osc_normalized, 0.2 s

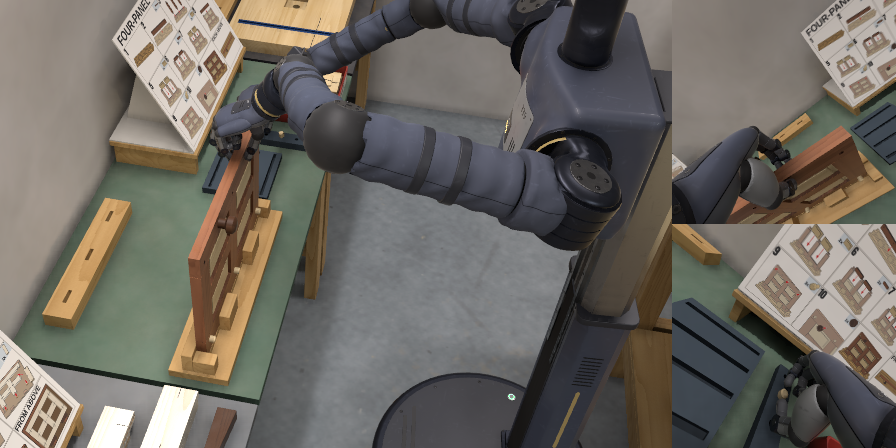R 628 -452 840, 8 -1 -100, 99 -8 8, 9, tips 18 30 106, 18 65 107, 6 44 74, -10 40 66, -22 39 60. L 584 -70 1102, 0 0 -100, -100 9 0, 14, tips 15 -30 124, 24 -59 126, 6 -59 125, -10 -40 61, -21 -40 55. Camera 353 1106 2125, 3 -71 -71, -99 -9 5

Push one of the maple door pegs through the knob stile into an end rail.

[0.000, 0.000, 0.000, 0.000, 0.000, 0.000, 0.90, 0.000, 0.000, 0.000, 0.003, -0.009, 0.001, 0.000, 0.000, 0.000, 0.000, 0.000, 0.000, 0.000, 0.000, 0.000, 0.000, 0.000, 0.000, 0.000, 0.000, 0.000, 1.00, 0.000, 0.000, 0.000, 0.000, 0.000, 0.000, 0.000, 0.000, 0.000, 0.000, 0.001, -0.008, -0.001, -0.001, -0.008]
